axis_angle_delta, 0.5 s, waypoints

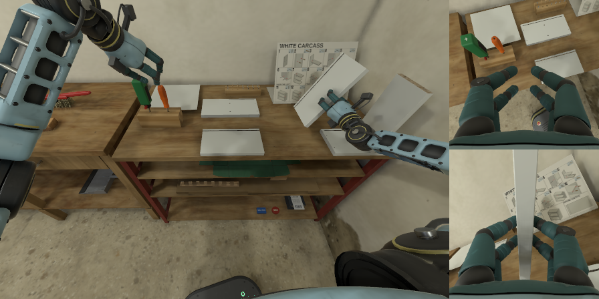R 583 -567 192, 97 -24 0, -21 -87 -44, 10, tips 19 -12 130, 19 14 130, -19 14 131, -19 -12 130. L 639 44 331, 52 -31 -79, -52 -86 0, 20, tips 19 18 131, 19 -18 131, -19 -18 131, -19 18 131. Base. Head -16 48. Camera 131 -24 540, 65 -18 -74, -27 -96 0

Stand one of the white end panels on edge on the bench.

right position: 3.6 -8.7 -2.5; rotation: -0.97 0.24 -0.02 24.4; gripper: 0.0; thumb: 0.0 3.6 -2.8; index: 0.0 -5.0 -5.2; middle: 0.0 -5.1 -5.4; ring: 0.0 4.8 -5.1
left position: 0.0 0.0 0.0; thumb: 0.0 0.0 0.0; index: 0.0 0.1 0.1; middle: 0.0 0.0 0.0; ring: 0.0 0.1 0.0
base: 0.0 0.0 0.0
